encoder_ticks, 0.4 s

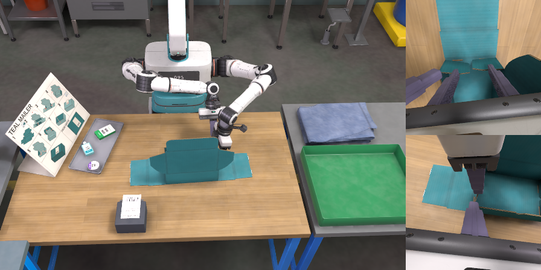R joints 116 -15 -99 88 -97 81 -80, 436 160 89, 55 4 -83, 6 -100 -1, 0. L joints 121 33 -118 85 -59 76 -38, 524 163 85, 5 -15 -99, 99 16 2, 71. Torso joints 211. Base. Camera 1663 7 1491, -67 5 -74, 5 100 2
3370,1883,927,3045,944,2966,1143,0,3421,2426,707,3011,1377,2908,1614,71,211,0,0,2048

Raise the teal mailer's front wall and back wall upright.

3378,1886,934,3055,953,2975,1148,0,3408,2426,699,3017,1374,2904,1616,72,209,0,0,2048
